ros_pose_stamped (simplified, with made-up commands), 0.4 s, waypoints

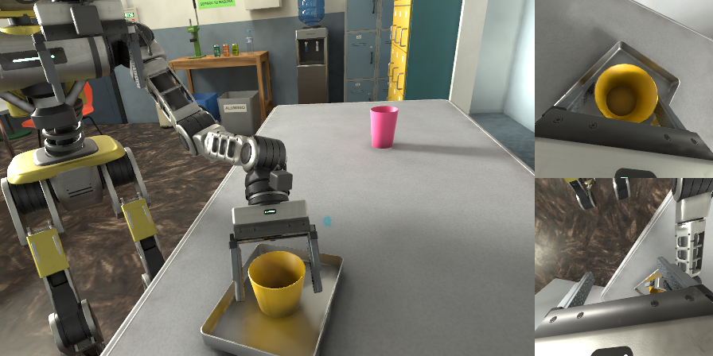R 397 74 1043, 0 0 -100, 0 100 0, 110. L 690 187 772, 63 -36 -69, -50 -86 -1, 98. Camera 1009 -10 1122, -77 47 -42, 55 83 -8
right_pose: {position: {x: 0.3966, y: 0.0736, z: 1.0431}, orientation: {x: 0.000, y: 1.000, z: 0.000, w: 0.000}}
right_gripper: {position: 0.1100}
left_pose: {position: {x: 0.6903, y: 0.1865, z: 0.7718}, orientation: {x: 0.888, y: -0.241, z: 0.379, w: 0.098}}
left_gripper: {position: 0.0983}

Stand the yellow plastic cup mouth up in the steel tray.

right_pose: {position: {x: 0.3966, y: 0.0737, z: 1.0431}, orientation: {x: 0.000, y: 1.000, z: 0.000, w: 0.000}}
left_pose: {position: {x: 0.6598, y: 0.2039, z: 0.8344}, orientation: {x: 0.888, y: -0.241, z: 0.380, w: 0.098}}
